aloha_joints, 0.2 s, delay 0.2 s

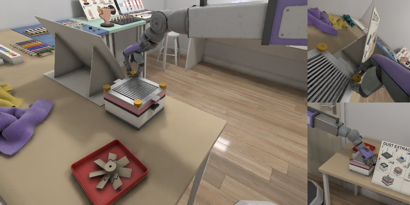R joints 4 80 167 3 -43 -5, 797 -25 877, 0 0 -100, 100 -1 0, 21, tips 15 28 122, 24 64 123, 6 64 123, -8 32 78, -18 32 70. Torso joints 695. Base. Camera 391 517 1216, 40 -71 -58, -85 -52 5
[0.063, 1.390, 0.167, 0.049, -0.745, -0.083, 0.22, 0.015, 0.028, 0.122, 0.024, 0.064, 0.123, 0.006, 0.064, 0.123, -0.008, 0.032, 0.078, -0.018, 0.032, 0.070, 0.695, 0.000, 0.000, 0.000]

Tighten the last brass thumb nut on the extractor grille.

[0.008, 1.388, 0.167, -0.261, -0.784, 0.433, 0.03, 0.017, 0.045, 0.117, 0.022, 0.055, 0.121, 0.006, 0.057, 0.120, -0.008, 0.030, 0.072, -0.016, 0.031, 0.064, 0.695, 0.000, 0.000, 0.000]
